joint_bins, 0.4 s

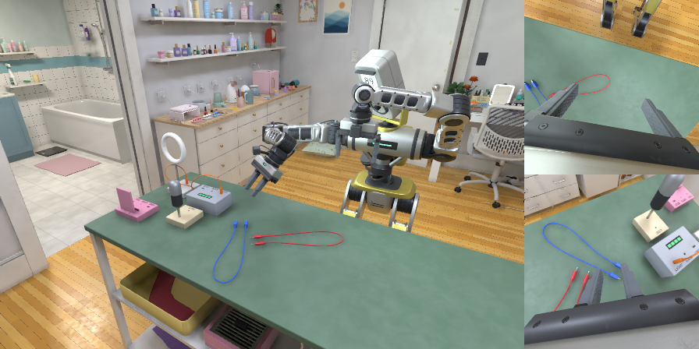R joints 96 50 -84 92 -125 95 57, 573 -347 967, 46 -43 -78, -40 -88 25, 32. L joints 132 3 -100 70 -49 98 -114, 402 -32 1097, 0 0 -100, 0 100 0, 110. Torso joints 301. Base. Camera 1401 204 1485, -78 -47 -42, -51 86 -2

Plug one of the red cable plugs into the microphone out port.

103 102 123 115 98 121 206 73 128 128 128 129 128 127 128 255 130 128 128 128
